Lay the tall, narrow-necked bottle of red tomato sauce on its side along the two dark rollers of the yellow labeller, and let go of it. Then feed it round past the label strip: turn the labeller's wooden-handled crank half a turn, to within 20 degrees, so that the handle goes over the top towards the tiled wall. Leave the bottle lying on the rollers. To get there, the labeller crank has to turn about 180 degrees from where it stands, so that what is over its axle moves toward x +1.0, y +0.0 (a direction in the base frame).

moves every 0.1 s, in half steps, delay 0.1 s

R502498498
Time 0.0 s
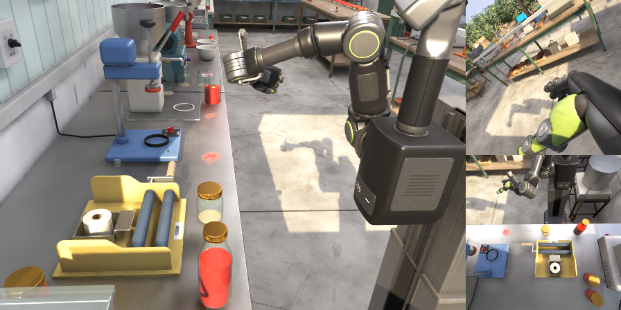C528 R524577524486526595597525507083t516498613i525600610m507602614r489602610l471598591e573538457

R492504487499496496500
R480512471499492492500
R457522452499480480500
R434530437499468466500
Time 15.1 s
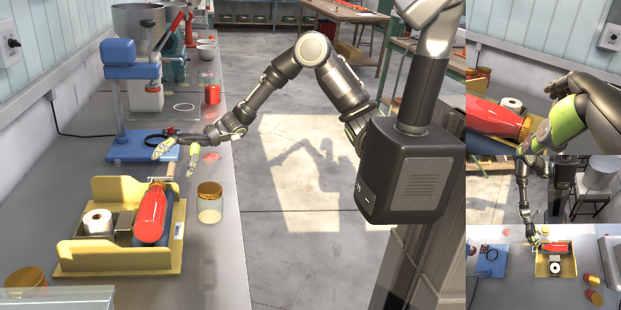C528 R462628468455572447415447501083t516498613i525599610m507602615r488602610l471598591e553552489

R525520577519516534500
R520524572523516531500
R513530565524516527500
R504534558524518525500
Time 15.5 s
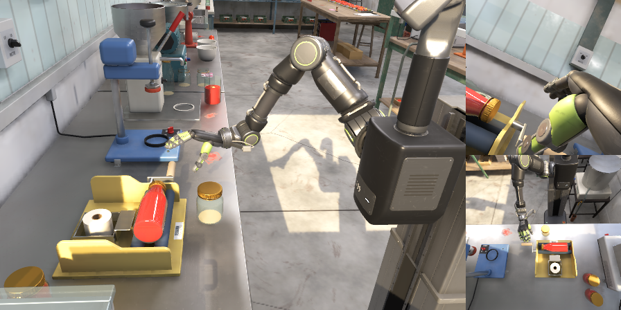C528 R467631485434565462430429501083t516498613i525599610m507602615r488602610l471598591e553557496

R486544546521514519500
R471552535516510512500
R464544517
R470528502502502502500
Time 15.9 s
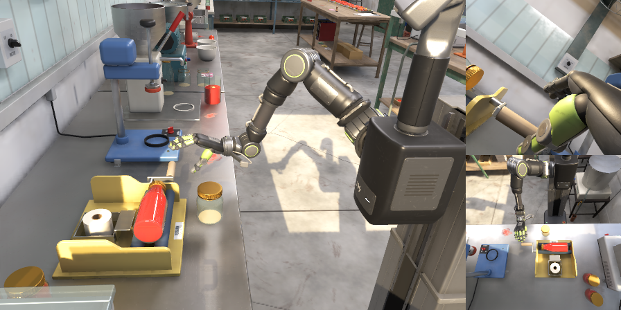C528 R463641496422559479440420496083t516498613i525599610m507602615r488602610l471598591e546569500

R483512496
hold
R502498498
hold
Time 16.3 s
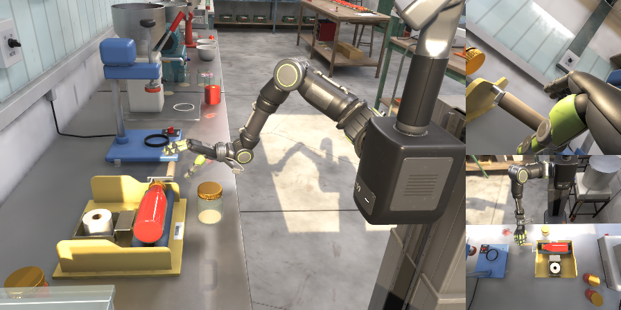C528 R460644496422559479441419496083t516498613i525599610m507602615r488602610l471598591e544572500

hold
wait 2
R500498498
hold
hold
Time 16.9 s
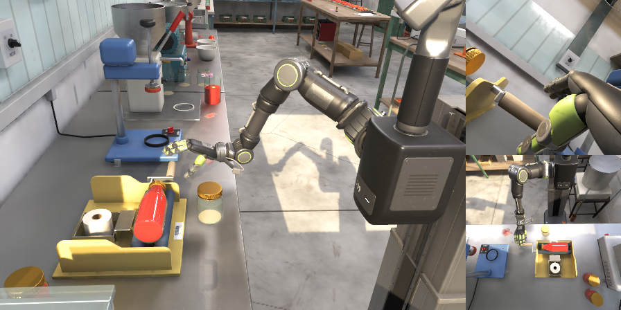C528 R459644496422559479441420496083t516498613i525599610m507602615r488602610l471598591e544572500

hold
R493504495t500503500i500497501m500497500r501497501l500498501
R483510492t500509500i500492502m500492500r501492501l501494503
R472516490t500512500i500489503m500488500r500489501l501492504
R468516488t500512500i500490502m500489500r500488500
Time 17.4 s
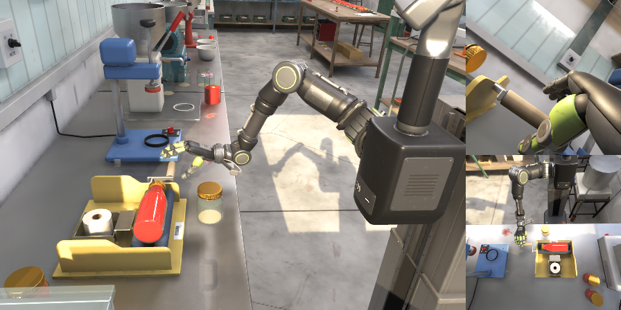C528 R456646495422559479441420496072t517505613i525592612m507595615r489594611l472593593e542574499

R470518488t500511500i500492502m500489500r500488500l500494503
R475518492t500511500i500490501m500489500r500487500l500492503
R479514493t500510500i500491501m500489500r500487500l500491503
R485508494t500509500i500493501m500489500r500495500l500490503
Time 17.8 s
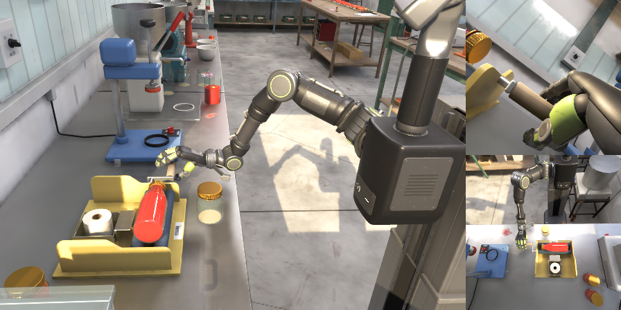C528 R451650494422559479441420496050t517516613i525581614m507583615r489581611l472586596e539579498

R493492495t500509500i500495500m500494500r500495500l500491502
R495476497500500498500t500503500i500496500m500495500l500496501
R492462497501500496500t500504500l500497500
R486456498501500494500t500503499i500501500m500498499r500495500l500495501
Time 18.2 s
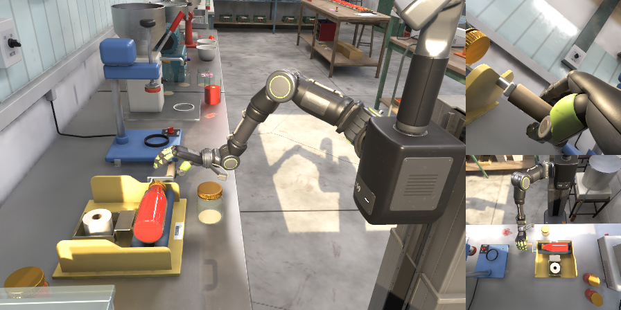C528 R449648493423560479440420496036t516522614i525575614m507575615r489575611l472577599e539579497

R473450496501500494500t501517496i500496500m500496499
R459452494501502496500t502531491i499490499m500493498
R447464494501502496500t503538486i499485498m499492498
R444476492501500494500t503527489i499490498
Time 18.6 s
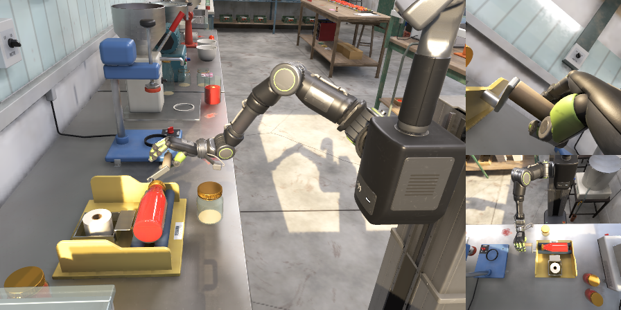C528 R444641493425563480436423496019t517534611i524569614m507569613r489571611l472572599e540573495

R446486492501500494500t499486505i501508501m500506502r500504500l500503500
R450494493503500493500t498474509
R452504493503502493500t498471508r500503500
R454516492501502494500t499480503m500503500l500502500
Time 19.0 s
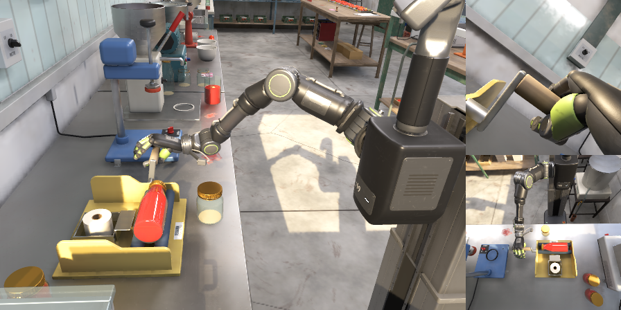C528 R433640492428567480433426495027t517528613i525572614m506572615r489574611l472574599e537576491

R454524492501502496500
R455532494501502494500t499496500
R461534495501502494500t500501500
R467536495501500494500t500505500
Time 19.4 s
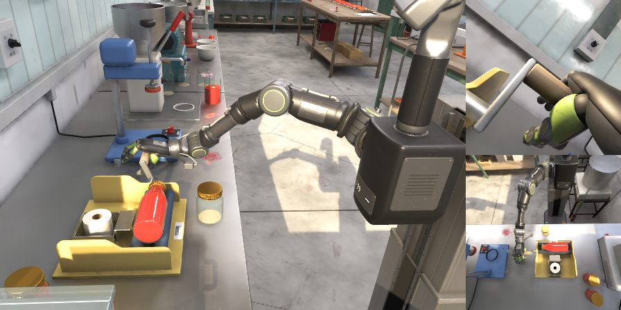C528 R424645491430569481430429496043t516514615i525574614m506574614r489574611l472575599e533585488

R477542495503500493500t500507500
R483548496503502493500t500508499
R492544497501502496500t500508499
R500534498500502498500
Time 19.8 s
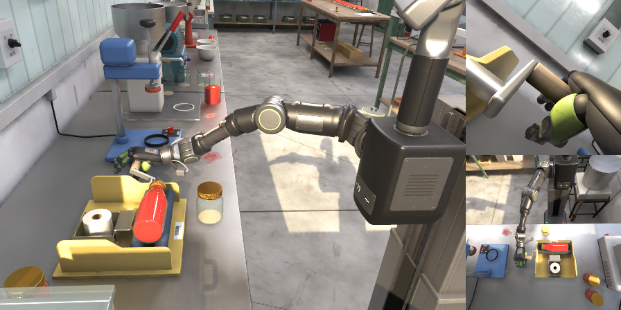C528 R418653490434573483427432495036t516522614i525574614m506574614r489574611l472575599e530596485

R504518499
R504504499500500500500
hold
hold
